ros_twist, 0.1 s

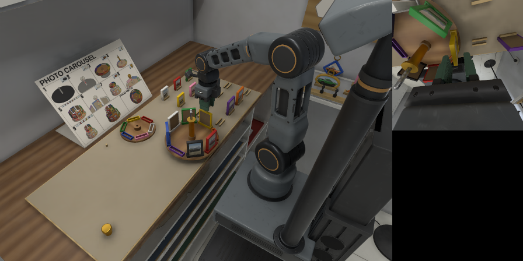R 383 -110 145, 1 0 -100, -3 -100 0, 27. Base. Camera -9 590 770, 39 -61 -69, -85 -53 -1

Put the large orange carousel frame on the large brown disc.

twist: {linear: {x: -0.031, y: -0.176, z: 0.011}, angular: {x: 0.00, y: -0.01, z: 1.12}}
gripper: {position: 0.027}
cmd_vel: {linear: {x: 0.000, y: 0.000}, angular: {z: 0.00}}
